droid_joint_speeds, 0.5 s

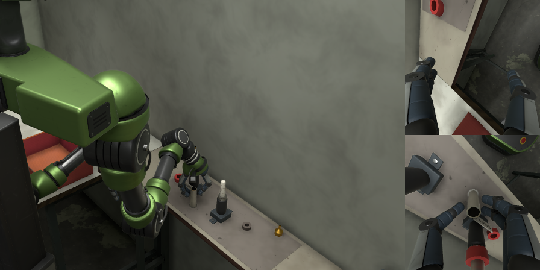R joints -17 16 88 141 92 71, 575 -146 909, -1 0 -100, -50 87 0, 30, tips 0 -24 145, 12 24 146, -12 22 147. L joints -12 -1 108 10 -113 13, 501 110 903, 52 -13 -84, -85 -4 -52, 126, tips 0 75 145, 12 -74 147, -12 -74 147. Torso joints 700. Base. Camera -566 -773 2027, 74 39 -55, 49 -87 4

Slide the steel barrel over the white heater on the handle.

[0.00, 0.00, -0.02, 0.00, -0.02, 0.02, 0.89, 0.000, 0.015, 0.000, 0.000, -0.011, 0.000, 0.000, -0.014, 0.000, 0.00, 0.00, 0.00, 0.00, 0.00, 0.00, 0.00, 0.000, 0.000, 0.000, 0.000, 0.000, 0.000, 0.000, 0.000, 0.000, 0.000, 0.000, 0.000, 0.000]
